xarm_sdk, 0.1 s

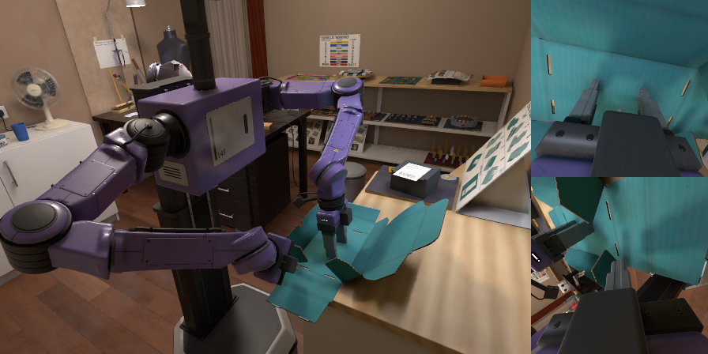R 389 -161 51, 2 70 -71, -2 -71 -70, 0. L 445 -9 17, 14 0 -99, -3 -100 0, 60. Base. Camera 678 -673 573, -50 75 -44, 85 53 -7
right.set_servo_cartesian([388.9, -161.4, 50.9, -135.3, 0.0, -1.3])
right.set_gripper_position(0)
left.set_servo_cartesian([444.8, -8.7, 16.5, 180.0, -8.0, -1.5])
left.set_gripper_position(543)
base.move(0.0, 0.0, 0.0)

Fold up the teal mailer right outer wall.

right.set_servo_cartesian([372.8, -210.9, 41.7, -135.2, 0.1, -1.2])
left.set_servo_cartesian([444.8, -9.0, 10.5, 180.1, -8.1, -1.5])
left.set_gripper_position(552)
